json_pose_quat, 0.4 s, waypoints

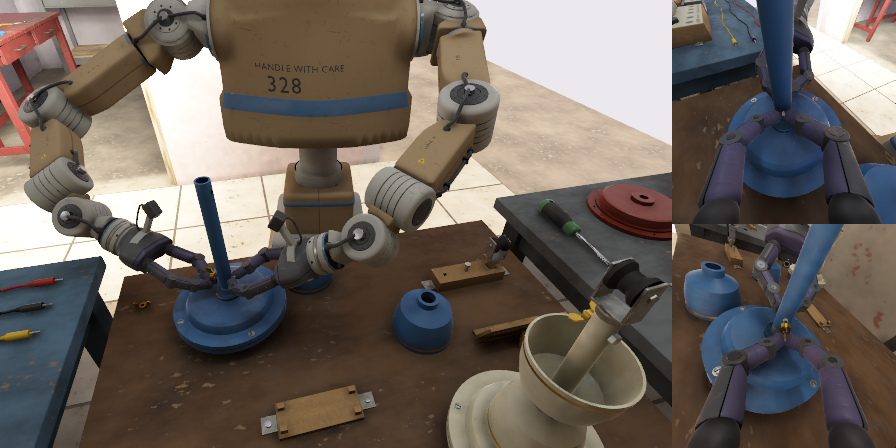R 438 -187 804, 33 89 -32, 92 -24 31, 0, tips 0 -6 146, 0 8 146. L 447 -131 819, -18 -87 -45, -98 20 0, 3, tips 0 8 145, 0 -12 146. Base. Camera 889 9 1263, -79 3 -61, 4 100 1
{"right": {"position": [0.438, -0.187, 0.804], "rotation": [0.249, -0.584, -0.565, -0.528], "gripper": 0.000, "thumb": [0.000, -0.006, 0.146], "index": [0.000, 0.008, 0.146]}, "left": {"position": [0.447, -0.131, 0.819], "rotation": [0.406, 0.538, -0.661, 0.330], "gripper": 0.003, "thumb": [0.000, 0.008, 0.145], "index": [0.000, -0.012, 0.146]}, "base": [0.000, 0.000, 0.000]}

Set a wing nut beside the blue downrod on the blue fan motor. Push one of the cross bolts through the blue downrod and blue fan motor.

{"right": {"position": [0.439, -0.184, 0.806], "thumb": [0.000, 0.003, 0.142], "index": [0.000, -0.007, 0.140]}, "left": {"gripper": 0.000, "thumb": [0.000, -0.013, 0.134], "index": [0.000, 0.020, 0.127]}}
